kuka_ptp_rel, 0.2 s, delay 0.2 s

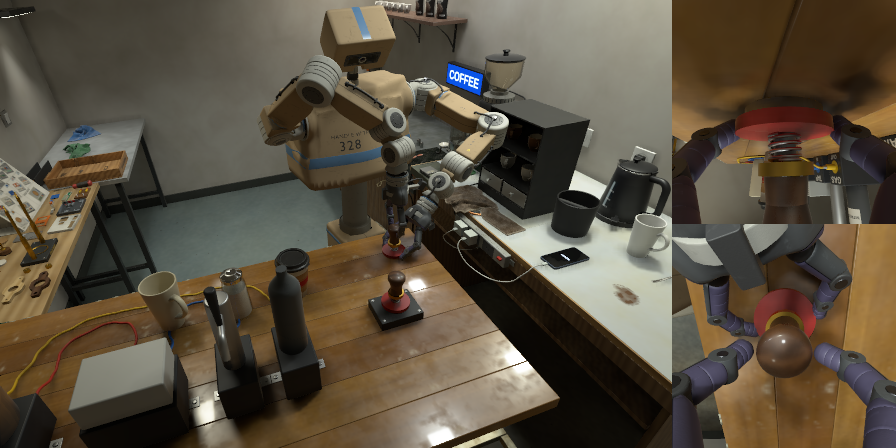R joints 130 -5 -134 97 -38 34 -153, 377 -80 1197, -1 0 -100, 97 -25 -1, 45, tips 0 -31 146, 0 31 147. L joints 79 16 -102 95 -28 -3 -14, 376 -79 1117, 6 -74 -67, 100 8 0, 60, tips 0 39 145, 0 -38 146. Torso joints 725. Base. Camera 1134 -643 1829, -75 37 -55, 47 88 -5

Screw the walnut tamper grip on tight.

R: GRIP(12.1)
R: SET_thumb({thumb_x 0.0, thumb_y 14.3, thumb_z -4.8})
R: SET_index({index_x 0.0, index_y -21.4, index_z -8.2})
L: GRIP(45.5)
